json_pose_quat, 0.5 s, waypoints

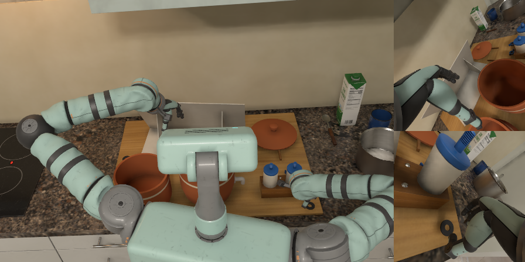R 446 -222 44, 0 -1 -100, 87 -50 0, 29, tips 13 11 90, 13 68 91, 5 37 63. L 410 230 345, 0 1 -100, -97 25 0, 81, tips 13 10 103, 18 -89 104, 3 -90 105. Base. Camera -447 -145 1127, 71 25 -66, 27 -96 -7
{"right": {"position": [0.446, -0.222, 0.044], "rotation": [0.003, 0.866, 0.501, -0.001], "gripper": 0.029, "thumb": [0.013, 0.011, 0.090], "index": [0.013, 0.068, 0.091], "middle": [0.005, 0.037, 0.063]}, "left": {"position": [0.410, 0.230, 0.345], "rotation": [0.003, -0.614, 0.789, 0.001], "gripper": 0.081, "thumb": [0.013, 0.010, 0.103], "index": [0.018, -0.089, 0.104], "middle": [0.003, -0.090, 0.105]}, "base": [0.000, 0.000, 0.000]}

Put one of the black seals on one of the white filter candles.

{"right": {"position": [0.449, -0.222, 0.008], "rotation": [-0.001, 0.867, 0.497, -0.001], "middle": [0.005, 0.037, 0.062]}, "left": {"position": [0.410, 0.231, 0.344]}}
